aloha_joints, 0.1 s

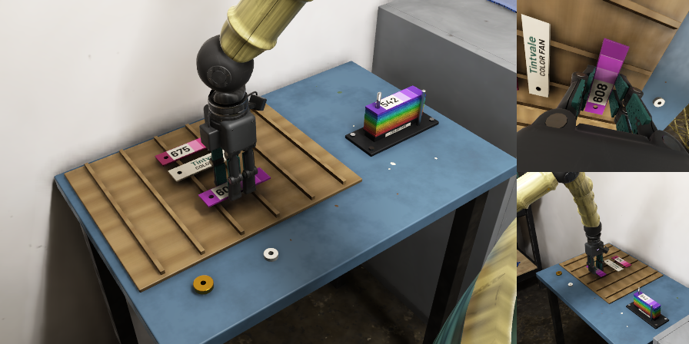R joints 125 30 16 103 -56 -37 136, 728 -327 834, -1 0 -100, -98 20 1, 35. Torso joints 660. Base. Camera 133 187 1500, 55 -53 -64, -71 -70 -3
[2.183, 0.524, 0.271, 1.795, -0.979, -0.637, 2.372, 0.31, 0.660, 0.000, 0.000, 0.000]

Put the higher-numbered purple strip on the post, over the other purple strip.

[2.231, 0.573, 0.255, 1.807, -0.977, -0.676, 2.330, 0.24, 0.660, 0.000, 0.000, 0.000]
